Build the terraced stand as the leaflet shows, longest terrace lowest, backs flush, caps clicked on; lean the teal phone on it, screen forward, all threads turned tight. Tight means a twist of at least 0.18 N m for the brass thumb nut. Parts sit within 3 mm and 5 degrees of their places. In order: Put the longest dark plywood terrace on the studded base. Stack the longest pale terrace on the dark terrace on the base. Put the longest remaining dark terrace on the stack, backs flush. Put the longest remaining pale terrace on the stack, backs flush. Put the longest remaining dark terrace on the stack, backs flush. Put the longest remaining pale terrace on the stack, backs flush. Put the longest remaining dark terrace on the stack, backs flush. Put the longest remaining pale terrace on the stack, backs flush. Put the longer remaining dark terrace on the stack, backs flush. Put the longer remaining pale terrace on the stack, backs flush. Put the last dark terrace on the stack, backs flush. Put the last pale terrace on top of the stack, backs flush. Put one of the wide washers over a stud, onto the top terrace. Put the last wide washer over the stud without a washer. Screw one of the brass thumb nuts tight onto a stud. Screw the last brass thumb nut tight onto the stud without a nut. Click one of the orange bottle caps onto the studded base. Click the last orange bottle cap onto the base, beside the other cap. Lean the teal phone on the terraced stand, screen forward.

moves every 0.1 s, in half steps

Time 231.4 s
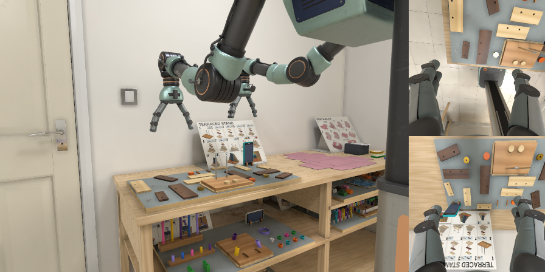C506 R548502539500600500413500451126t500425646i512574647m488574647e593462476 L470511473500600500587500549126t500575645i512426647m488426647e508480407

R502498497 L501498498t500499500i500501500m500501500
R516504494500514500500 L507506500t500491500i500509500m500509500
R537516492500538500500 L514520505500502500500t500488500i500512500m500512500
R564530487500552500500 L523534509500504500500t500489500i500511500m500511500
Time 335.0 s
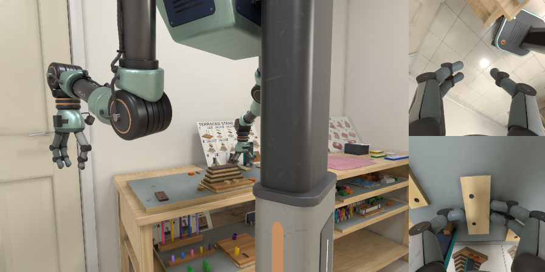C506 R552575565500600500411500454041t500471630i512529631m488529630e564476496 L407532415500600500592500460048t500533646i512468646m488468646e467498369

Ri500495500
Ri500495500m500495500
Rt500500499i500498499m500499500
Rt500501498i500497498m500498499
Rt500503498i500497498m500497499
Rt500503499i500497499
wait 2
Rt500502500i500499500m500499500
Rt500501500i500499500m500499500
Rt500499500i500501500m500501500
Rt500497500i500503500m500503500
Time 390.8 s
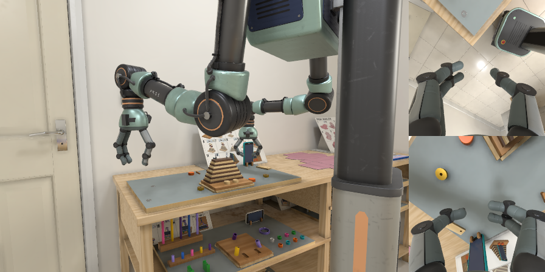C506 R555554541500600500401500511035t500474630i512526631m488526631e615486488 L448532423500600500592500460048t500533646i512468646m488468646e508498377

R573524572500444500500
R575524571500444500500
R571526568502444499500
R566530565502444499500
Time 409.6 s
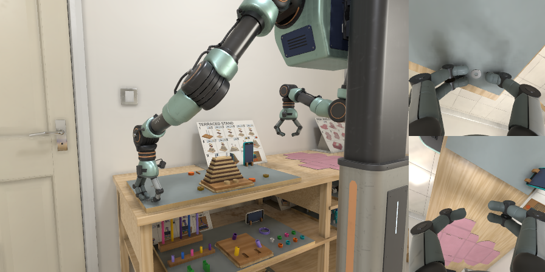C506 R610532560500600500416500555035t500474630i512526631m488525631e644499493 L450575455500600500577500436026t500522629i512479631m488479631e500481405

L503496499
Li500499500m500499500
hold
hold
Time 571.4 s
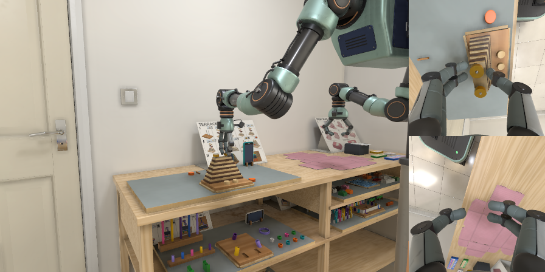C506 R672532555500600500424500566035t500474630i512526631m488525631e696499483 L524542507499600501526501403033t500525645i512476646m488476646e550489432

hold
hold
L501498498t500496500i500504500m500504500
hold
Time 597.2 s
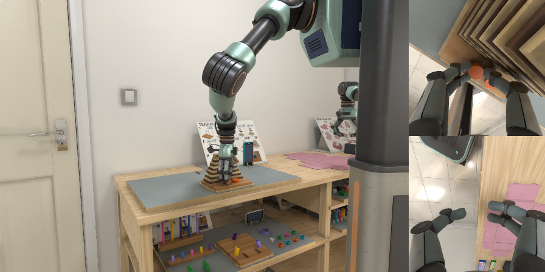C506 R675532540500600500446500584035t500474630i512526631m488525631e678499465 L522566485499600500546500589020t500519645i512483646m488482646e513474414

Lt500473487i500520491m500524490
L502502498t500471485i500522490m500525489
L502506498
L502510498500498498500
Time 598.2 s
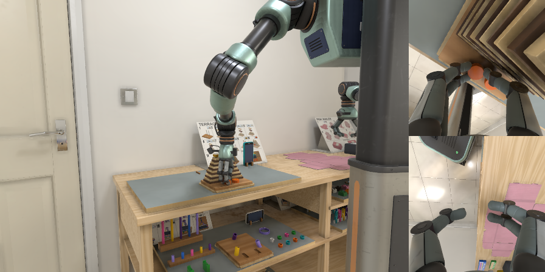C506 R675532540500600500446500584035t500474630i512526631m488525631e678499465 L522567486500600500546500589019t500519644i512483646m488482646e514475414

hold
L501514496
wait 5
L503516496
hold
hold
L500504498t500480492i500515495m500516495
L500506498t500495498i500504499m500504499
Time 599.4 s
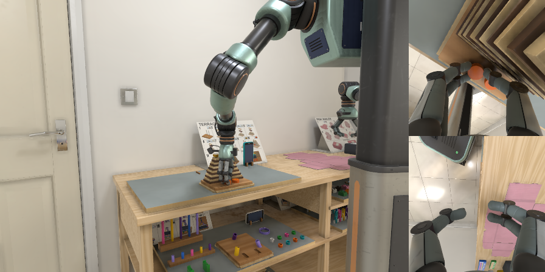C506 R675532540500600500446500584035t500474630i512526631m488525631e678499465 L522567486500600500546500589019t500519644i512483646m488482646e514475414

L502504498t500501500i500499500m500499500
L503498496500500500500
Lt500501500i500499500m500499500
Lt500502500i500498500m500498500
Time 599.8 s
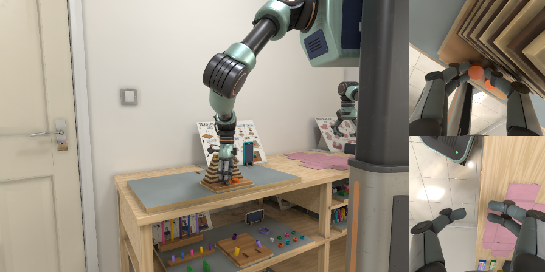C506 R675532540500600500446500584035t500474630i512526631m488525631e678499465 L522566486500600500545500589024t500521645i512481646m488480646e514474414

Lt500503500i500496500m500496500
Lt500503500m500496500
Lm500498500
L500498498t500500499i500499500
Lt500499500
Li500499500
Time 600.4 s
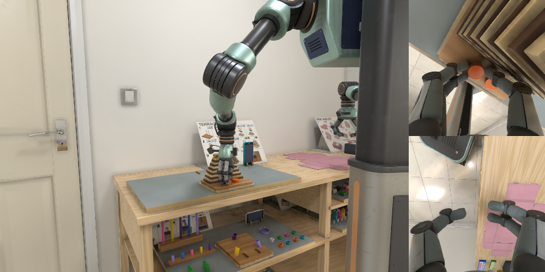C506 R675532540500600500446500584035t500474630i512526631m488525631e678499465 L522567485500600500545500589030t500524645i512477646m488476646e514474414

Lt500501500m500499500
Lt500502501i500498501
L502496498m500498501
L500490498t500502501
L500484498t500501500i500499500
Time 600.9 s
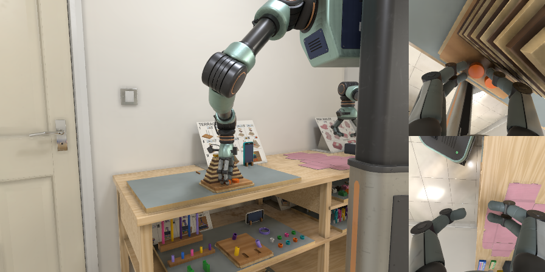C506 R675532540500600500446500584035t500474630i512526631m488525631e678499465 L522565485500600500545500589034t500526646i512475647m488475647e513474414

L500480498
L500480500
L502488498
hold
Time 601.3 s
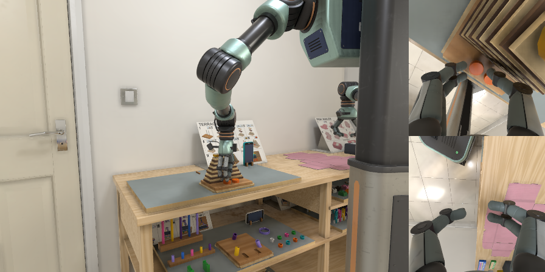C506 R675532540500600500446500584035t500474630i512526631m488525631e678499465 L522562485500600500545500589035t500526645i512475647m488474647e510471414

L502498498
Lt500496500i500504500m500505500
Lt500495500i500505500m500506500
Li500505500m500506500
Lt500495500i500505500m500506500
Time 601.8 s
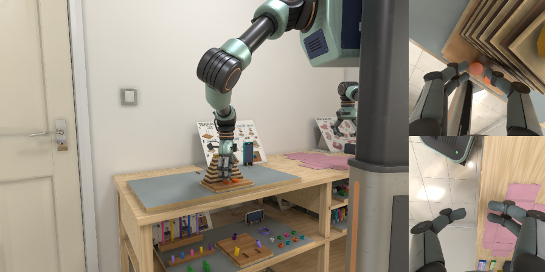C506 R675532540500600500446500584035t500474630i512526631m488525631e678499465 L522562486500600500545500589026t500522645i512479647m488479647e510471414

Lt500495500i500505500m500506500
Lt500495500i500505500m500506500
Lt500495500i500505500m500506500
Lt500495500i500505500m500506500
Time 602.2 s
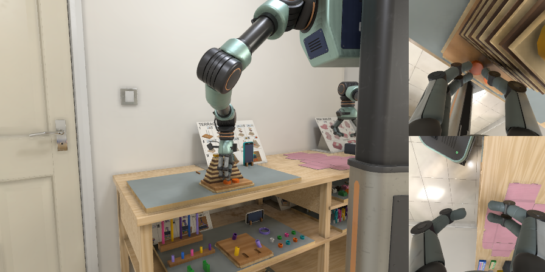C506 R675532540500600500446500584035t500474630i512526631m488525631e678499465 L522562486500600500545500589014t500516645i512484647m488486647e510471414

Lt500495500i500505500m500506500
Lt500495500i500505500m500506499
Lt500495500i500505500m500506499
Lt500495500i500505500
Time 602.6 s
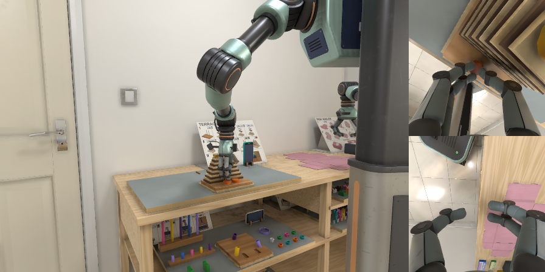C506 R675532540500600500446500584035t500474630i512526631m488525631e678499465 L522562486500600500545500589001t500510645i512490647m488493647e510471414

Lt500495500i500506500
Lt500497498i500504498m500503499
Lt500488494i500510495m500511496
Lt500478487i500517491m500518491
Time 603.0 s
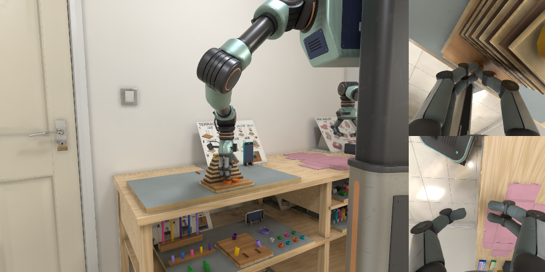C506 R675532540500600500446500584035t500474630i512526631m488525631e678499465 L522562486500600500545500589000t500505644i512496645m488497646e510471414

Lt500476485i500518490m500520489
Lt500484491i500512494m500514493
L500502498t500491495i500507497m500508496
L500506498t500498498i500502499m500503498
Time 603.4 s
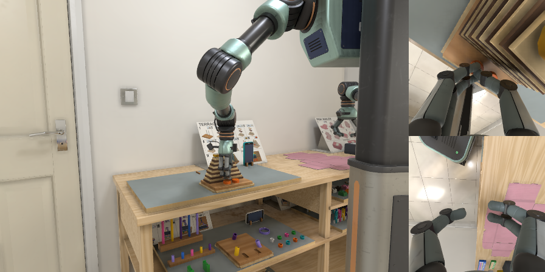C506 R675532540500600500446500584035t500474630i512526631m488525631e678499465 L522563486500600500545500589000t500502643i512498645m488499645e510471414

L500508498t500503500i500497501m500499500
L500508498t500502500m500499500
L500510498t500496498i500502499m500503499
L500514498t500484492i500510495m500511495
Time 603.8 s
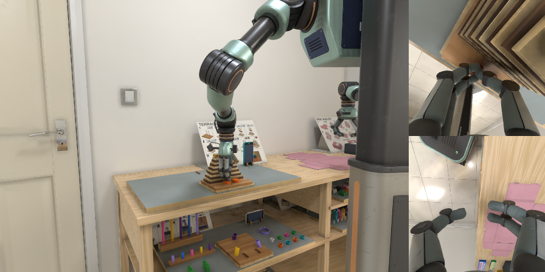C506 R675532540500600500446500584035t500474630i512526631m488525631e678499465 L522564486500600500546500589000t500505643i512497645m488498645e511472414

Lt500475484i500518490m500519489
L500498500t500476484i500519490m500520489
Lt500477485
hold
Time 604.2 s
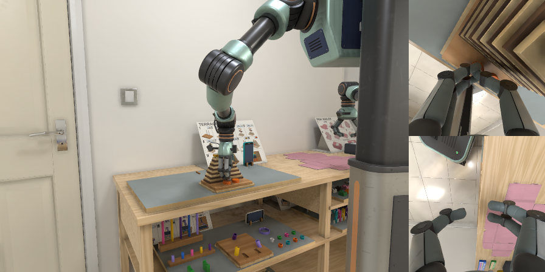C506 R675532540500600500446500584035t500474630i512526631m488525631e678499465 L521564486500600500546500589000t500500642i512499644m488500644e511472414

L502498498
hold
hold
L503488496t500480486
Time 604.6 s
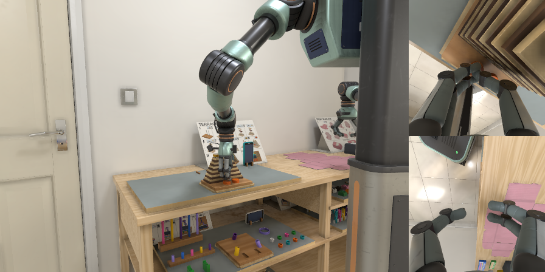C506 R675532540500600500446500584035t500474630i512526631m488525631e678499465 L522564486500600500545500589000t500500642i512499644m488500644e511472414

L503480496t500485490i500513493m500514493
L503484496t500490494i500508496m500509496
Lt500496497i500503498m500504498
Lt500502500i500498501m500499500
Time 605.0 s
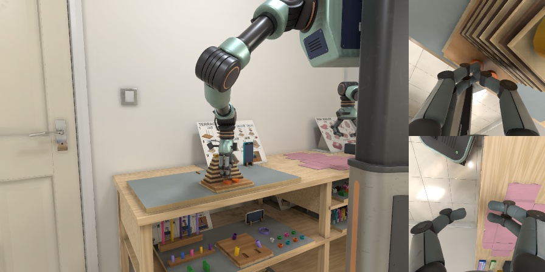C506 R675532540500600500446500584035t500474630i512526631m488525631e678499465 L522562485500600500545500589000t500501642i512498644m488500645e509470414

Lt500505501i500496502m500497502
L500494498500502500500i500496502m500497502
L500476500500514500500t500508502i500492502m500492502
L502458500500532500500t500515502i500486502m500484502
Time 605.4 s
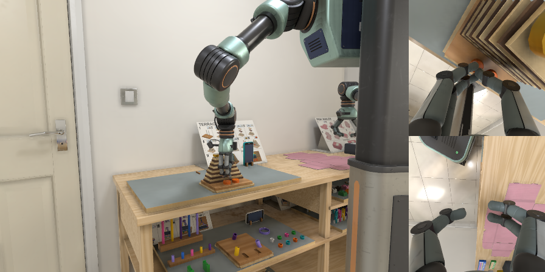C506 R675532540500600500446500584035t500474630i512526631m488525631e678499465 L522560485500600500549500587000t500506643i512494646m488496646e507468415

L506446503500552500500t500518502i500484501m500481501
L507444507500566500500
L510444516500572500500t500506500
L513448522500572500500
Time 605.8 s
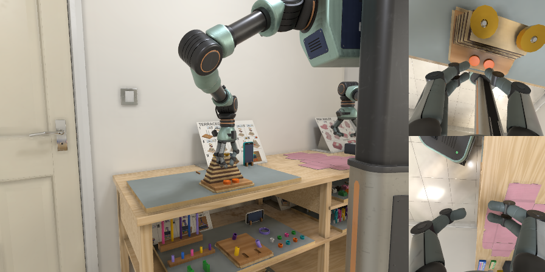C506 R675532540500600500446500584035t500474630i512526631m488525631e678499465 L523548487500600500582500557028t500523645i512479647m488478647e496456420

L516454529500572500500m500500499
L519458535500574500500i500500499
L520464540502574500500t500499500
L522468542502574500500
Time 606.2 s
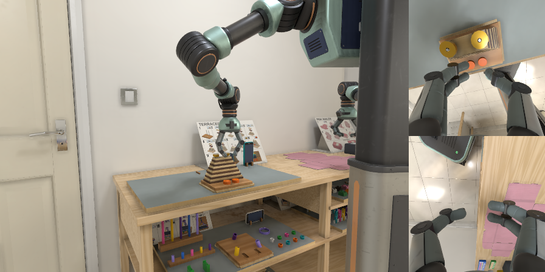C506 R675532540500600500446500584035t500474630i512526631m488525631e678499465 L526540495500600501600500507028t500523645i512478647m488478647e496458425

L523474544500574500500t500499501i500501500m500501500
L523478546500574500500
L523482548500574500500
L524484550500574500500
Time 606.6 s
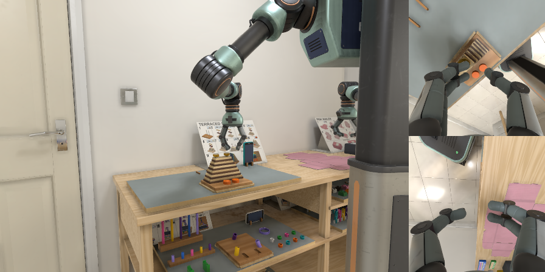C506 R675532540500600500446500584035t500474630i512526631m488525631e678499465 L531535505500600501589500454026t500523646i512479647m488479646e507475429

L525486548500572500500
L524488550500576502500
L524490550502576502500
L525492548502574500500
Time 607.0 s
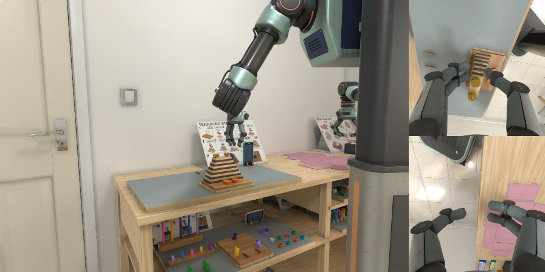C506 R675532540500600500446500584035t500474630i512526631m488525631e678499465 L536533516500600500552500415026t500522646i512479647m488479646e522489439

L524494550500574500500
L524496550500572502500
L526496551502574502500
L525496548502574500500
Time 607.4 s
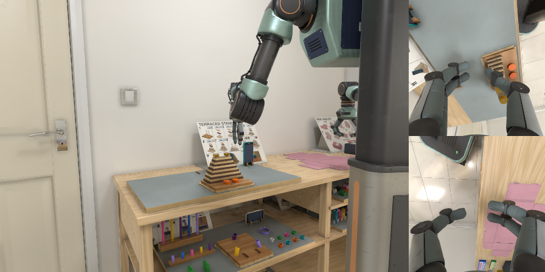C506 R675532540500600500446500584035t500474630i512526631m488525631e678499465 L541532528500600500501500400026t500522646i512479647m488479646e536496451

L524498550500574500500
L524498550500576500500
L524498550500574500500
L524498550502574500500
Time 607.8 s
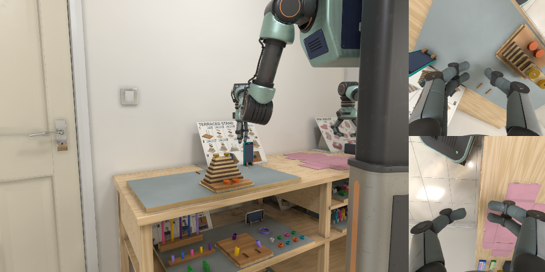C506 R675532540500600500446500584035t500474630i512526631m488525631e678499465 L546532539501600500448500414026t500522646i512479647m488479646e547497463

L522498550502574500500
L523498548502574502500
L524498550502574502500
L524498550500574500500
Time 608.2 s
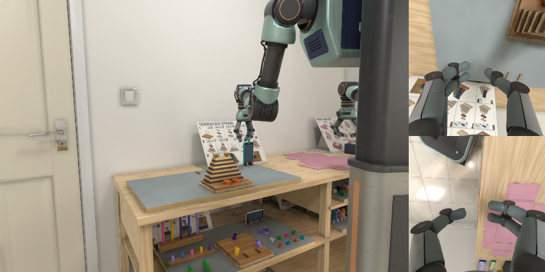C506 R675532540500600500446500584035t500474630i512526631m488525631e678499465 L551532550500600500412500453026t500522646i512479647m488479646e555495473

L524496552500576500500
L524498550502574500500
L524498550502574500500
L525498548500574500500
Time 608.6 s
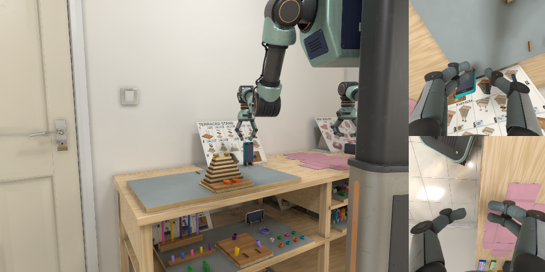C506 R675532540500600500446500584035t500474630i512526631m488525631e678499465 L556532561500600500400500506026t500522646i512479647m488479646e560491484

L522496550500574500500
L524496550502574500500
L522498550502572500500
L525498548500574500500
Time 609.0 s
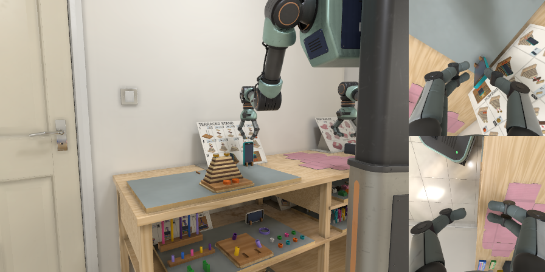C506 R675532540500600500446500584035t500474630i512526631m488525631e678499465 L561532573500600500418500557026t500522646i512479647m488479646e564485494

L523496548500574500500
L521496546502570500500
L514498528502544500500
L505498509502516500500
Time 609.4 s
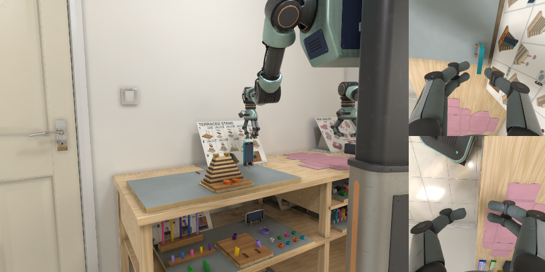C506 R675532540500600500446500584035t500474630i512526631m488525631e678499465 L565532582499600499452500587026t500522646i512479647m488479646e566478502

hold
hold
L499498496500500500500
hold
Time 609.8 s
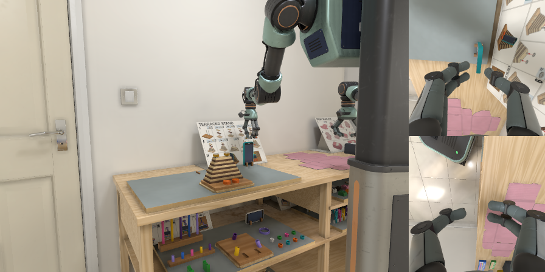C506 R675532540500600500446500584035t500474630i512526631m488525631e678499465 L565532582499600500453500588026t500522646i512479647m488479646e566478502

B500502500
L500498498 B501505500
B501507501
hold
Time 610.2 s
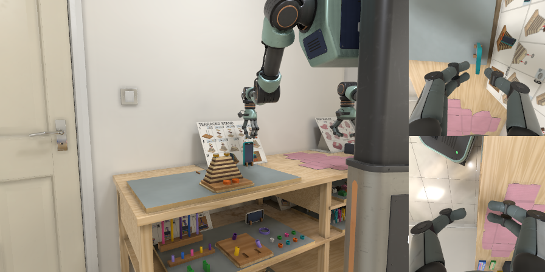C506 R674532541500600500446500584035t500474630i512526631m488525631e677499465 L564532582499600500453500588026t500522646i512479647m488479646e565478502

hold
hold
hold
hold
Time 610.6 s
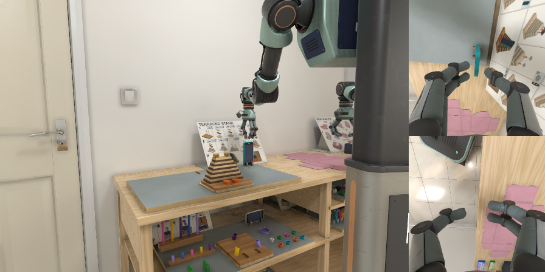C506 R673532541500600500446500584035t500474630i512526631m488525631e676499465 L563532582499600500452500588026t500522646i512479647m488479646e564478502

hold
hold
L496508497
L494516499502498498500
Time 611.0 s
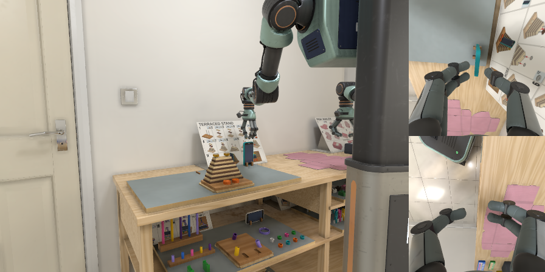C506 R673532541500600500446500584035t500474630i512526631m488525631e676499465 L563533582499600500452500588026t500522646i512479647m488479646e564478502

L496512497
hold
hold
hold
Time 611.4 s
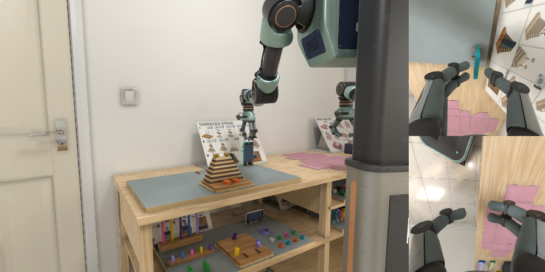C506 R673532541500600500446500584035t500474630i512526631m488525631e676499465 L562535582500600501452499588026t500522646i512479647m488479646e563478502

L500506500500502500500
L502516500
L502522498500502500500
L500526498
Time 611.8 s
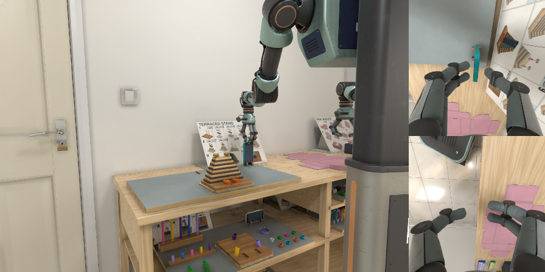C506 R673532541500600500446500584035t500474630i512526631m488525631e676499465 L562539582500600501453499588026t500522646i512479647m488479646e563478502

L498524498
L498518498
L500512498
L501508496
